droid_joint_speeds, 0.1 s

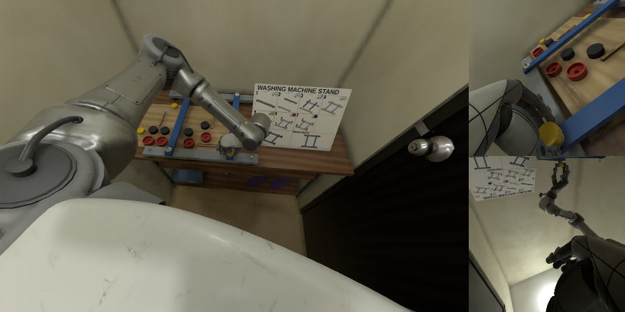R joints -58 13 -19 93 -10 101 -120, 81 -291 192, 44 -35 82, 52 85 9, 104, tips 9 -10 133, 25 112 135, 7 113 135, -11 113 131. L joints 76 39 -106 112 80 -94 -162, 497 204 79, 0 0 -100, 27 -96 0, 31, tips 14 -25 134, 26 -72 135, 6 -73 135, -11 -46 60. Torso joints 856. Base. Camera 116 26 720, 49 20 -85, 38 -93 0

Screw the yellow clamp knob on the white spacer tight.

[0.00, 0.00, 0.00, 0.00, 0.00, -0.01, 0.00, 0.00, 0.000, 0.000, 0.000, 0.000, 0.000, 0.000, 0.000, 0.000, 0.000, 0.000, 0.000, 0.000, -0.07, 0.01, 0.19, -0.22, 0.38, 0.00, 0.34, 0.71, 0.000, 0.000, 0.000, 0.004, -0.010, 0.001, -0.003, -0.010, 0.002, 0.000, 0.000, 0.000, 0.000, 0.000, 0.000, 0.00]
